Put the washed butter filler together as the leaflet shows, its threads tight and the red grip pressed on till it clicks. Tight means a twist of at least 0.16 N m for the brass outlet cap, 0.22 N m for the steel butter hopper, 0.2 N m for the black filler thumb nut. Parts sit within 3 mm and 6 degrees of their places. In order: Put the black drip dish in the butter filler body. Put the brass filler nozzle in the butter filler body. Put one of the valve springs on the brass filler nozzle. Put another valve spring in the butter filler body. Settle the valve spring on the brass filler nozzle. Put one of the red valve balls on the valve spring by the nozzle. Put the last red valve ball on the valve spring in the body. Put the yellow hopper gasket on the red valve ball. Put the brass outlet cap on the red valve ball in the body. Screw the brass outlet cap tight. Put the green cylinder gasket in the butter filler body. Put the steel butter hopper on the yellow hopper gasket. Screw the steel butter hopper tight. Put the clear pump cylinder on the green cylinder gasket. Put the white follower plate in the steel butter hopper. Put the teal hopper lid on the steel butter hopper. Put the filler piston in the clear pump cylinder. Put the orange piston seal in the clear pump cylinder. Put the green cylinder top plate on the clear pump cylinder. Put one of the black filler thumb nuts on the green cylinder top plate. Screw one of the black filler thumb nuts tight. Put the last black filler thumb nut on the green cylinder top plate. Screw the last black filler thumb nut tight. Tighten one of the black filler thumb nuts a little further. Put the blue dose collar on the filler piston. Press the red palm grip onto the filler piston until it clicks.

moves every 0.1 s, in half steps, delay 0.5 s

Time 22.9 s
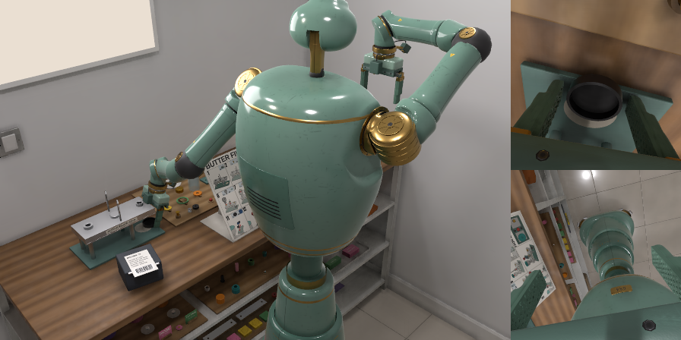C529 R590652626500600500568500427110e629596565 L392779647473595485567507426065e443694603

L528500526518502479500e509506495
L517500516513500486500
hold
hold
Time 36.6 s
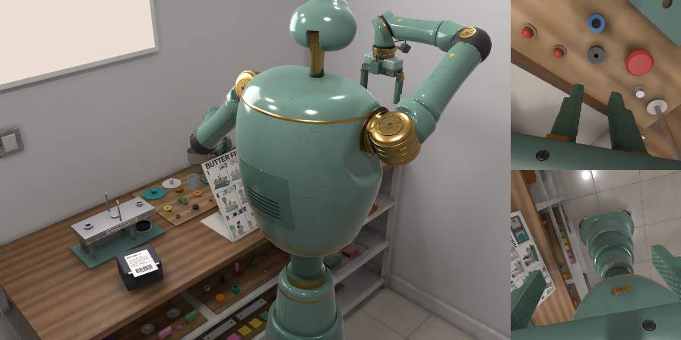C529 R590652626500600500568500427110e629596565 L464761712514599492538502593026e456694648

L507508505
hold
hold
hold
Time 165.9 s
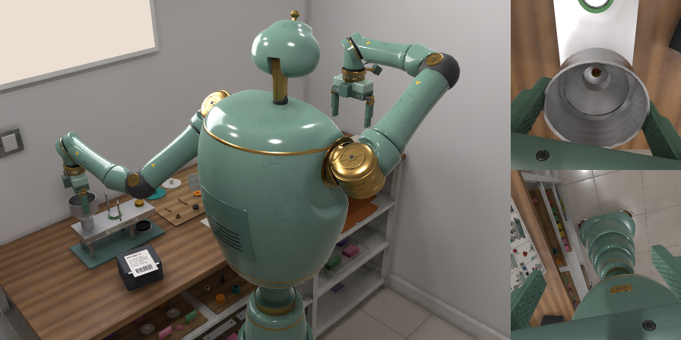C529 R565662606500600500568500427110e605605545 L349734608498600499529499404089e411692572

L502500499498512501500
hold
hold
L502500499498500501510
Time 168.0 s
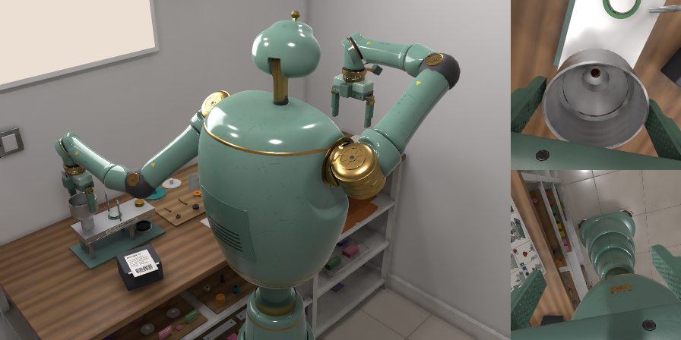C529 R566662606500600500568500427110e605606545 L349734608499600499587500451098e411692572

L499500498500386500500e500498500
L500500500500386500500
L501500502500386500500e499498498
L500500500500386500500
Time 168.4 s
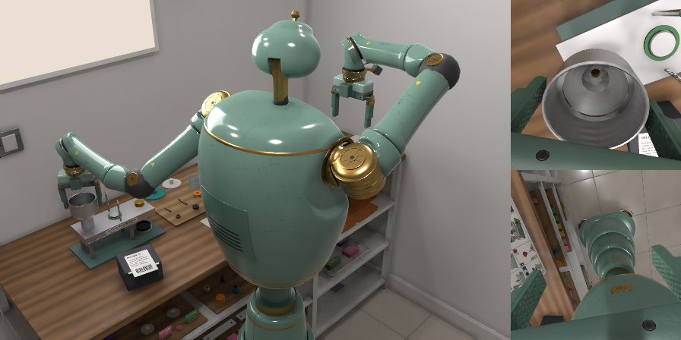C529 R565662606500600500568500427110e605606545 L349734608499600498597501522098e410692571

L500498500500388500500e501498497
L501498497500388500500
L500500500500386500500e502500499
L500500500501386502500
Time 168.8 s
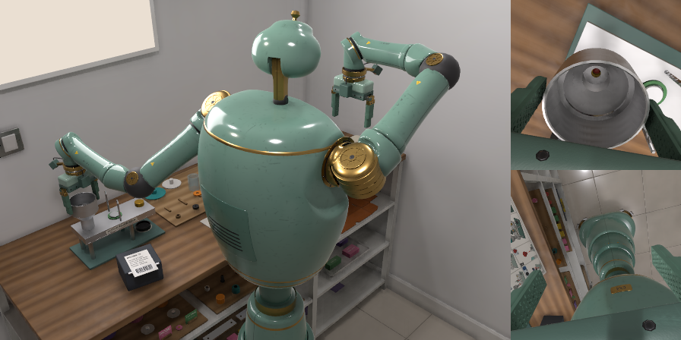C529 R565662606500600500568500427110e605605545 L349734608499600498539502592098e410691571

L501500502501412502500
L502498499500456500500
hold
hold
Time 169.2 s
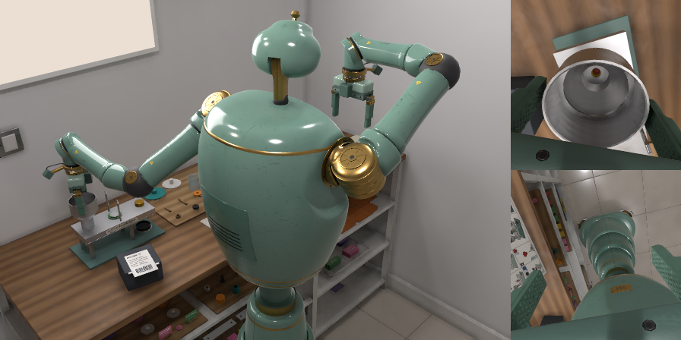C529 R566662606500600500568500427110e605605545 L349734608499600498458501591098e410690570

hold
L500500500500500500485
hold
hold
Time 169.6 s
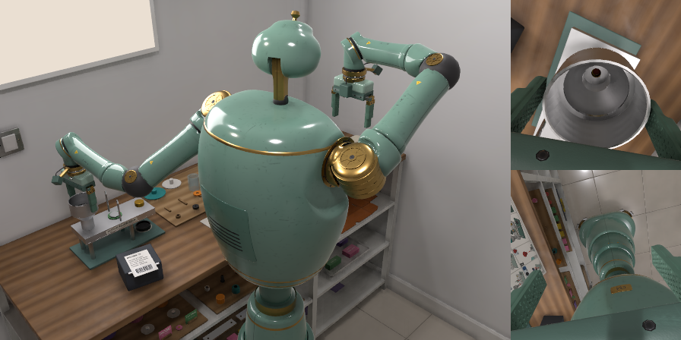C529 R566662606500600500568500427110e605605545 L349734608499600498419500558098e410689569

hold
L499500498500524500500
L499500498500566500500e503506505
L499500498500596500500
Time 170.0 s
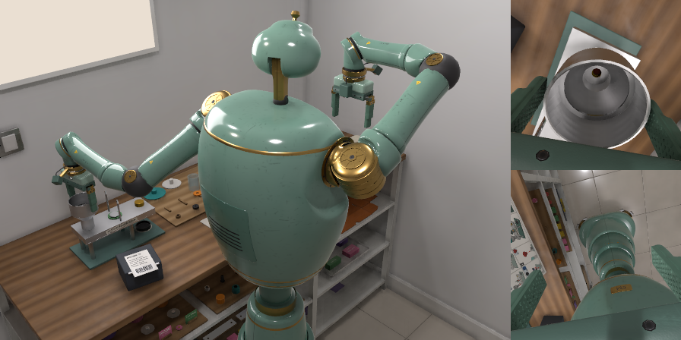C529 R565662606500600500568500427110e605605545 L349734608499600498419500558089e410689569

L500500500500606500500e503506505
L500500500500608500500
L500500500500608500500e500504504
L500500500500608500500
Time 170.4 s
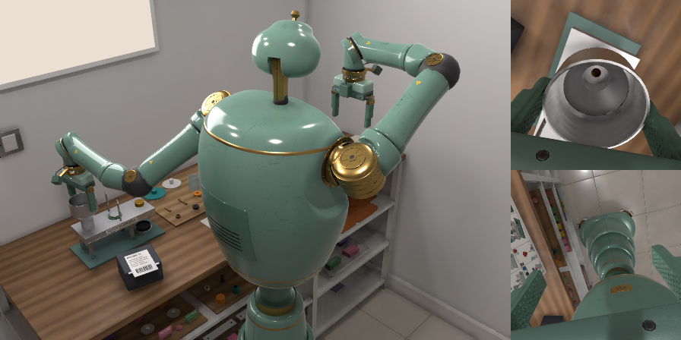C529 R566662606500600500568500427110e605605545 L349734608499600498423500563090e410689569

L500500500499608498500e500504504
L500500500499608498500
L500500500500608500500e501504506
L500500500500608500500
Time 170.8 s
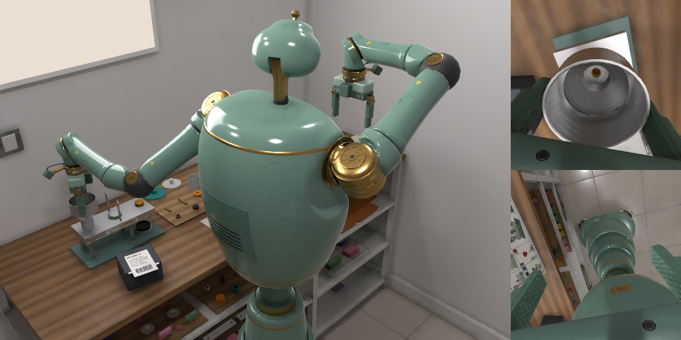C529 R566662606500600500568500427110e605605545 L349734608499600499496501600090e410691570

L500500500500608500500
L501500502500608500500e500504504
L501500502499608498500
L501500502499608498500e501504506
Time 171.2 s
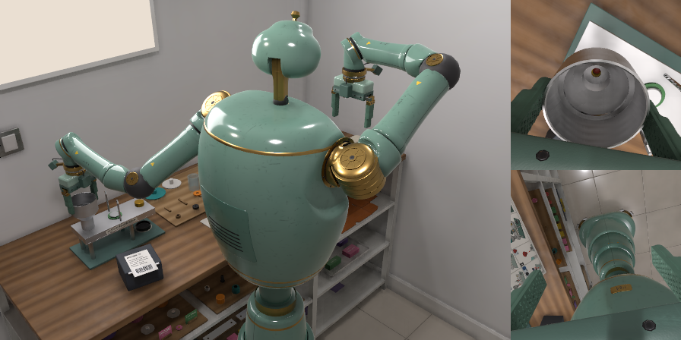C529 R566662606500600500568500427110e605605545 L349734608499600499569502572090e411692571

L501500502499608498500
L501500502499608498500
L503500501499608498500e500502504
L503500501499594498500
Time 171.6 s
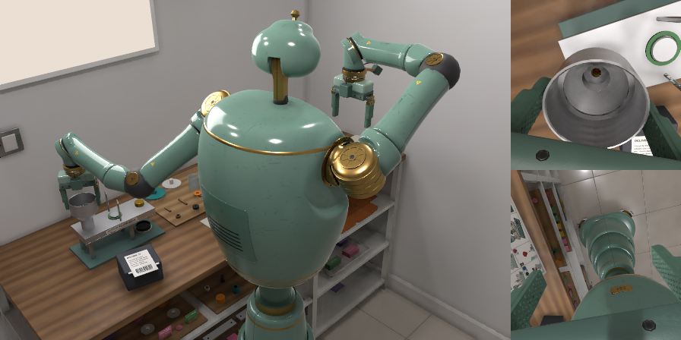C529 R565662606500600500568500427110e605605545 L349734608499600499600501501090e411692571

L503500501499572498500
L503500501499554498500
L503500501499548498500
L503500501499546498500e502504504
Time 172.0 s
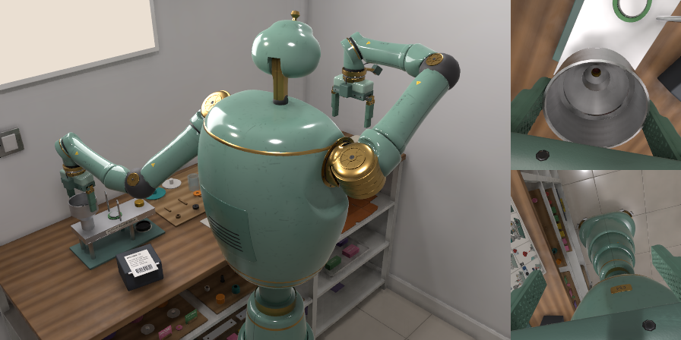C529 R565662606500600500568500427110e605605545 L349734608499600499571500429090e411692572

L503500501499546498500
L503500501499546498500
L503500501500548500500
L502500499498538501500
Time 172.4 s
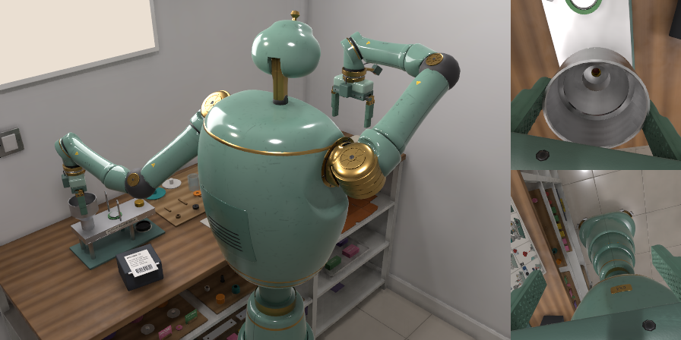C529 R565662606500600500568500427110e605605545 L349734608499600499527499404090e411692572

L502500499498520501500
hold
hold
L502500499498502501510
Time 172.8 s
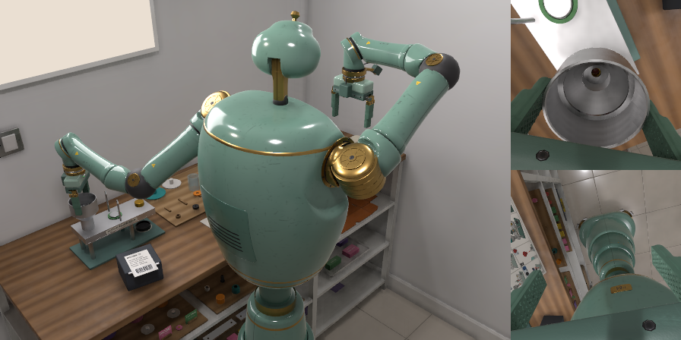C529 R565662606500600500568500427110e605606545 L349734608499600499493499400090e411693572

L502500499498502501508
hold
L502498499500500500500
L502496499
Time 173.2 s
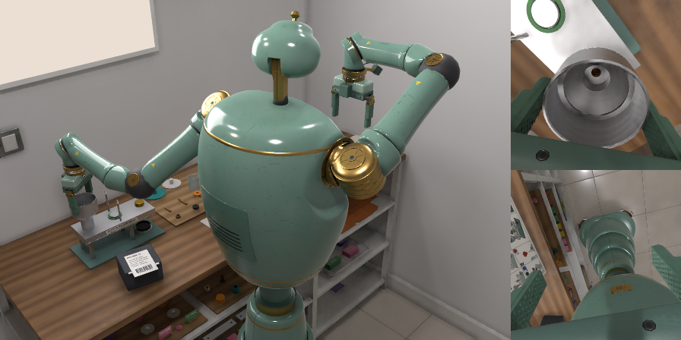C529 R565662606500600500568500427110e605606545 L349734608499600499481499402090e411692572

L500480500
L500462500e491484496
L499448498500494500500e487476493
L501448502500486500500
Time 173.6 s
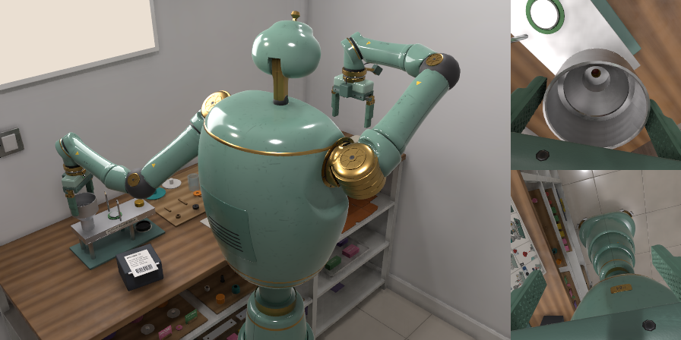C529 R566662606500600500568500427110e605606545 L349735608499600498480498402098e411693572

L512466514499480498500
L523486531499476498500
L539496552500466500500
L553500569500456500500e497498506
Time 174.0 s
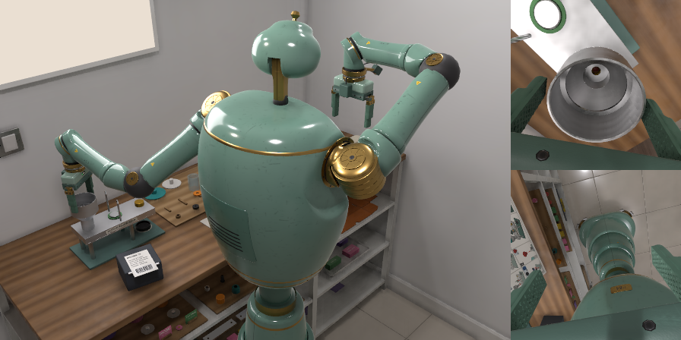C529 R566662606500600500568500427110e605605545 L349729608499600499481498402098e409690571

L566504585500448500500e492498515
L573510597500442500500e488494525
L575520600502438499500e488498536
L575528600502438499500e491504546
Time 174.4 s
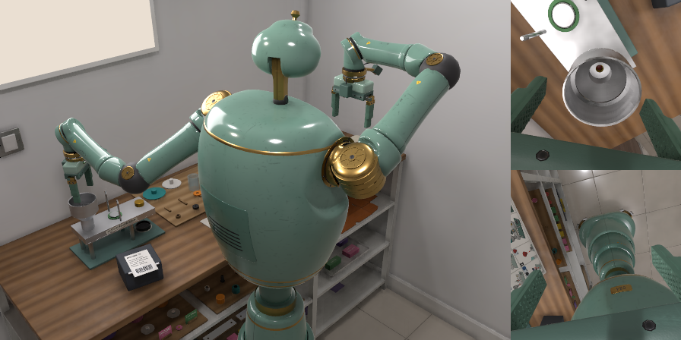C529 R566662606500600500568500427110e605605545 L352723611499600498494498400098e408686569

L575534600502438499500e494508556
L574538599502438499500e496512564
L573544597502438499500e501516570
L574546594500438500500e506518574
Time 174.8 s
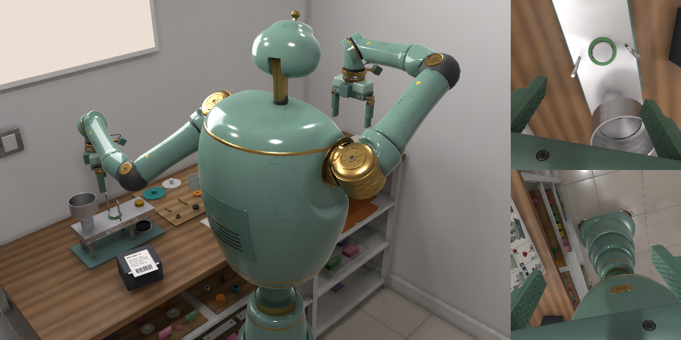C529 R566662606500600500568500427110e605605545 L366725631498600498536499407098e406685574

L572546595500438500500e513518579
L572546595502436499500e520520583
L572546595503436501500e525520584
L572546595501438502500e531518588
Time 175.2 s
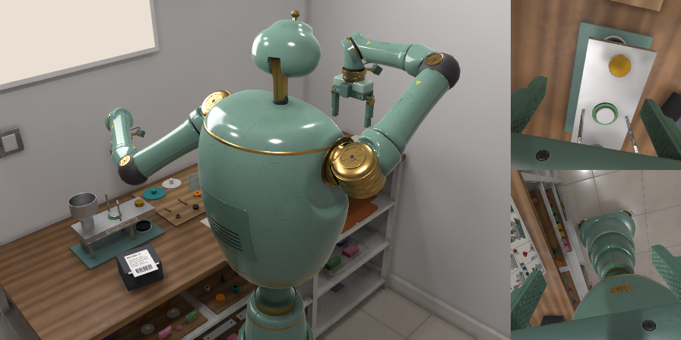C529 R565662606500600500568500427110e605605545 L380732650498600498569500428098e405687583

L572546595500438500500e540516590
L572546595502438499500e548514592
L571546593503438501500e556510590
L567542591503442501500e564506588
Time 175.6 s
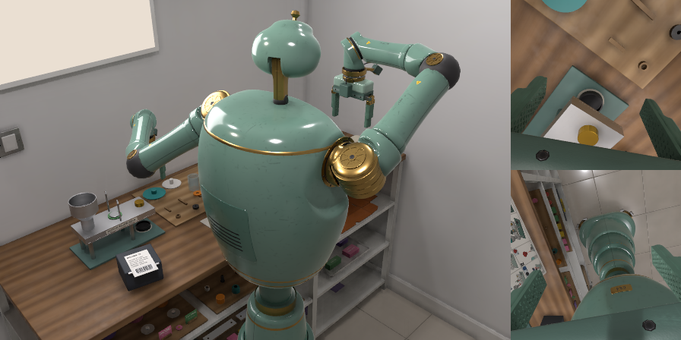C529 R566662606500600500568500427110e605605545 L397744672499600498596500472098e408692605

L559536580503448501500
L550530566503458501500
L537522548503474501500
L523514531503488501500
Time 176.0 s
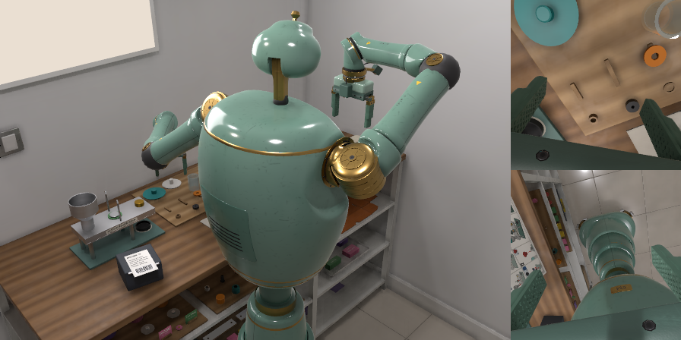C529 R566662606500600500568500427110e605605545 L412754693499600498598501518098e418694625

L510508515
hold
L500498500
hold
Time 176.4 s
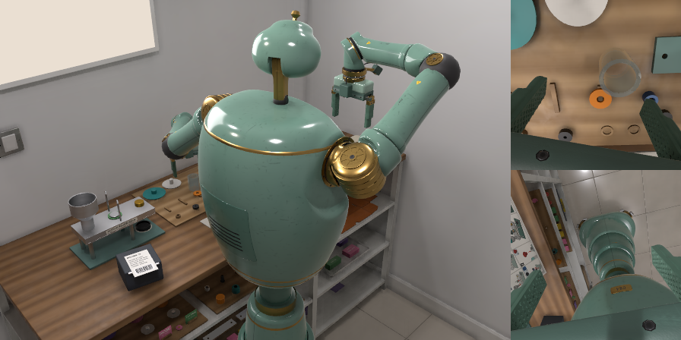C529 R566662606500600500568500427110e605605545 L424762708499600498586502550098e430694640

L500502500500500500462
L499514498
L499526498
L500530500502500499500
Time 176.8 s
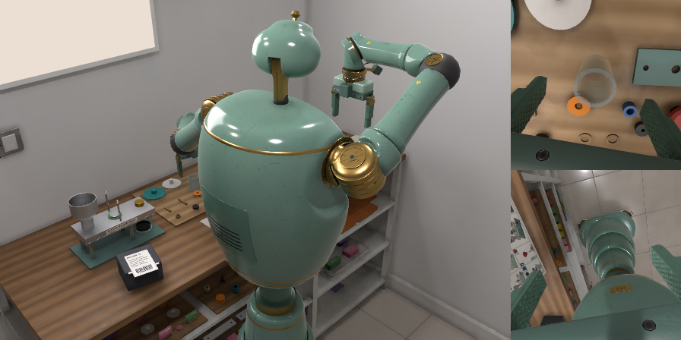C529 R566662606500600500568500427110e605605545 L426764711498600499585502553098e433693642

L500530500
L499524498
L499516498
hold
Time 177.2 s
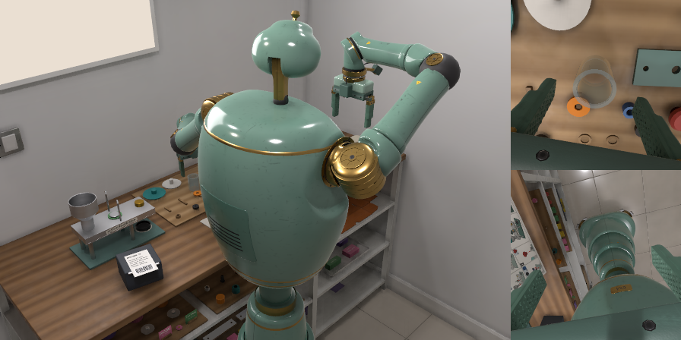C529 R566662606500600500568500427110e605605545 L426766711498600499585502553059e434694642

hold
hold
L500500500500500500481
hold
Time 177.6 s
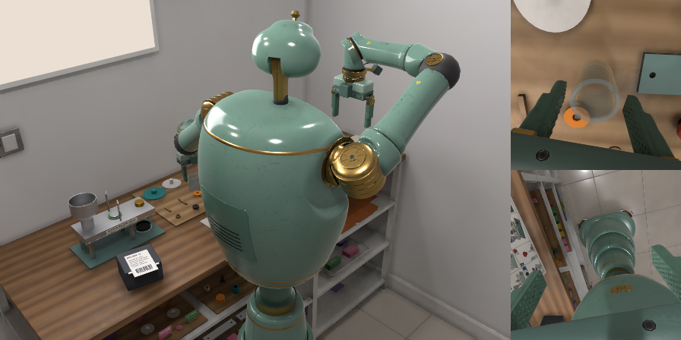C529 R566662606500600500568500427110e605605545 L426771711499600499585501553060e436694643

hold
hold
L497492495
L492478489500498500500
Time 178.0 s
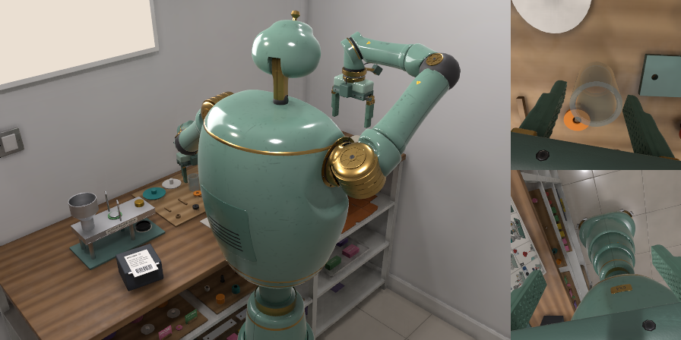C529 R566662606500600500568500427110e605605545 L426772711499600499585502553060e436694644

L483464473
L471454454499496498500
L458448439499496498500
L448442426499496498500
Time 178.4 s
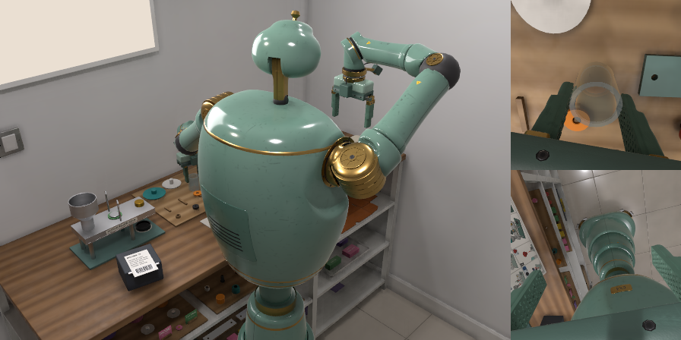C529 R566662606500600500568500427110e605605545 L425772711498600499585502553047e436694643

L443438415498494501500
L441436412498494501500
L440440410497494499500
L437444409497494499500e461486414
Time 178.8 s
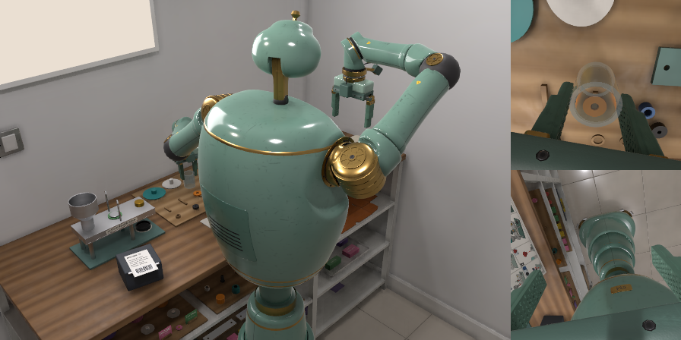C529 R566662606500600500568500427110e605605545 L420762703499600500583501555047e424695632

L436452407497494499500
L434460404497494499500
L432468400497494499500
L431476398500494500500e491488412
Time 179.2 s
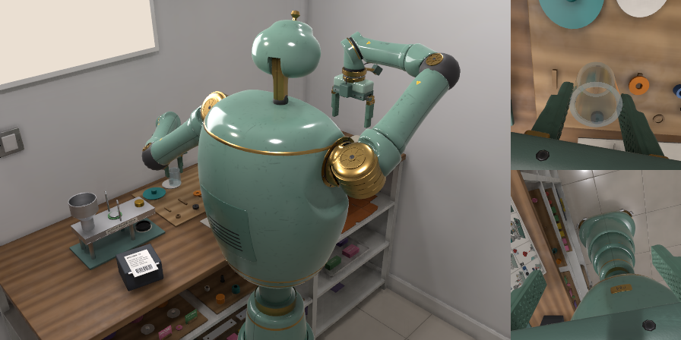C529 R566662606500600500568500427110e605605545 L408749684499600500581501558047e411693612

L430484399500494500500e511510419
L429494398e521522430
L431502398497494499500e520514437
L435506401498494501500e516504441
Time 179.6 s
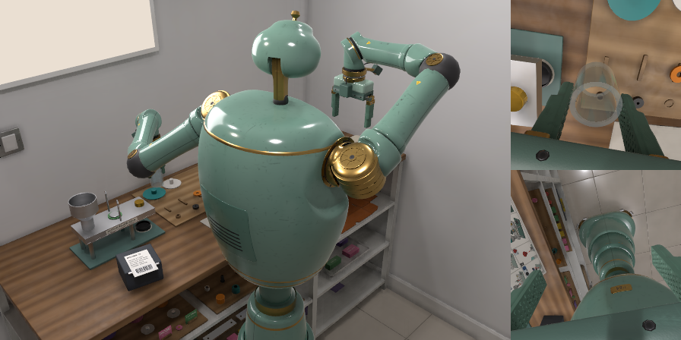C529 R566662606500600500568500427110e605605545 L394740664499600499578501562047e405689594

L440508410498494501500e515502451
L450512425
L463514445500498500500
L477518467500498500500
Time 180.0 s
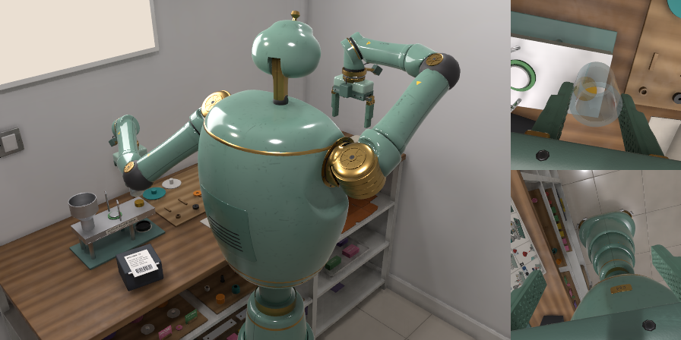C529 R566662606500600500568500427110e605605545 L381738646499600500577501564047e408691581

L489516483
hold
hold
hold
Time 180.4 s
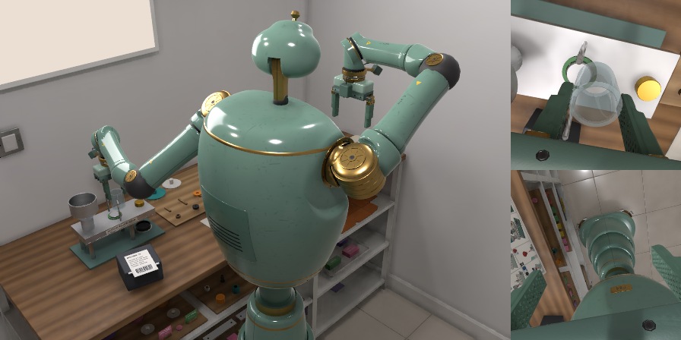C529 R565662606500600500568500427110e605605545 L369740627500600499574501567047e411692569

L500502500
L499506498
L499508498
L499506498
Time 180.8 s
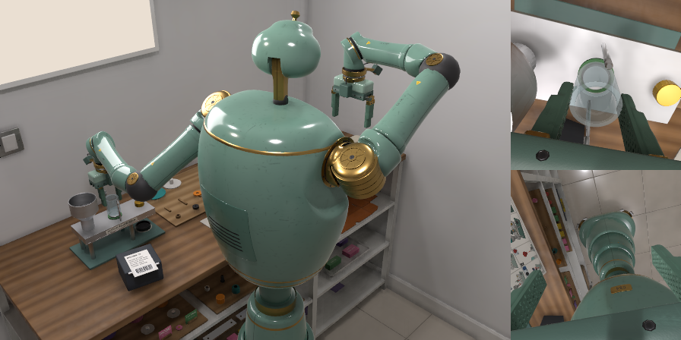C529 R566662606500600500568500427110e605605545 L367742625500600499574501567047e412693569

L502506499
L502508499
L500506500
L500504500
L500502500
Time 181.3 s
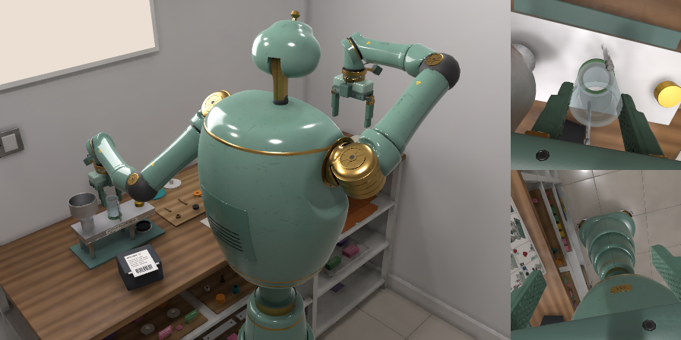C529 R566662606500600500568500427110e605605545 L367743625500600499574501567047e413694569

hold
hold
L500500500498500501510
L500500500498500501509
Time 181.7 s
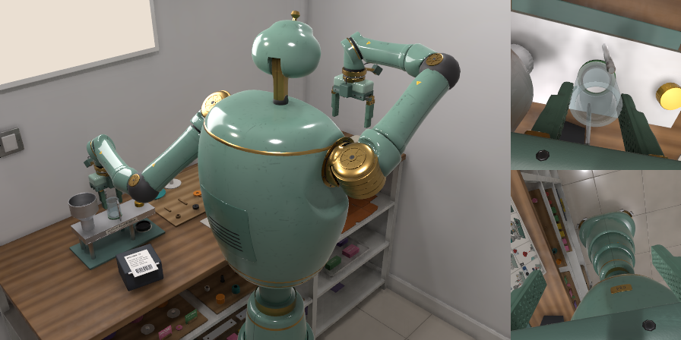C529 R566662606500600500568500427110e605605545 L367745625500600499574501567047e413694569

L500500500500500500500
hold
L500490500
L500470500e493488495
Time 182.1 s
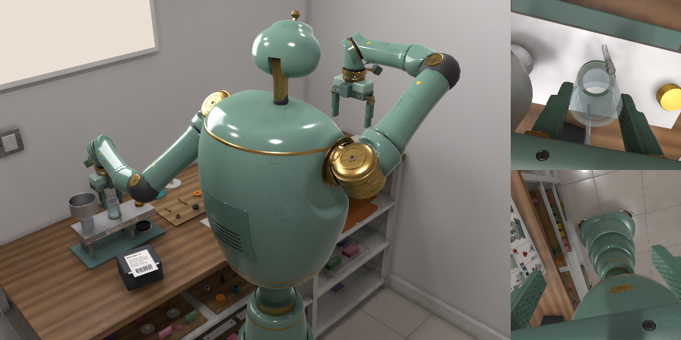C529 R566662606500600500568500427110e605605545 L367745625499600499574502567057e413694569

L502454504e486480496
L504448512
L512456530e481482515
L521470555e487500539
L530486584e488506561
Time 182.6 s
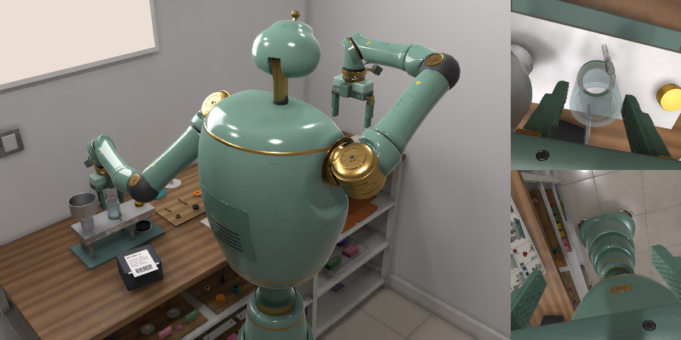C529 R566662606500600500568500427110e605605545 L367743625499600499574502567056e413693569

L537500607e486504578
L540514617e491508589
L541526619e501514595
L538532609e508514591
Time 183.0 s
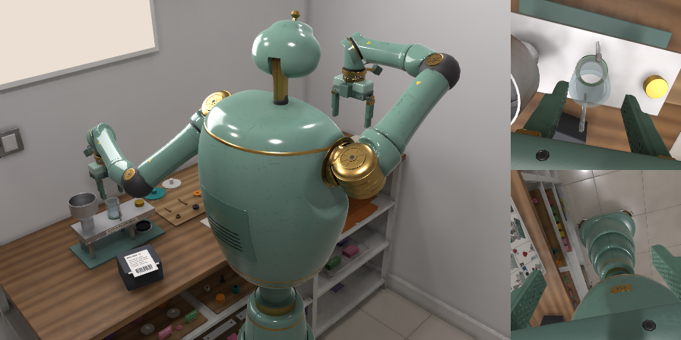C529 R566662606500600500568500427110e605606545 L369735628499600499574502567056e410690570

L534532593e513512579
L527526572e512504560
L518518550e505496538
L508512527
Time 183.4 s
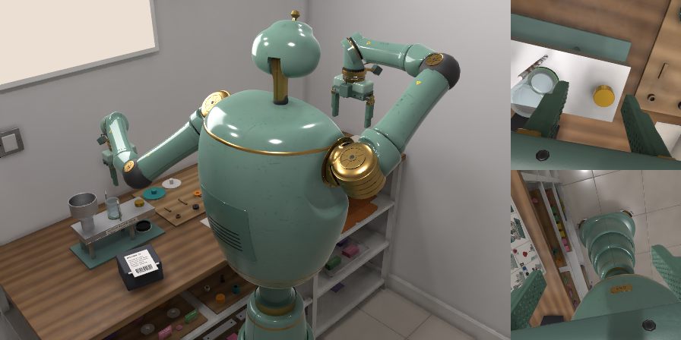C529 R566662606500600500568500427110e605605545 L377735652499600498574502568056e407692591

L503506510
L501500502
hold
hold
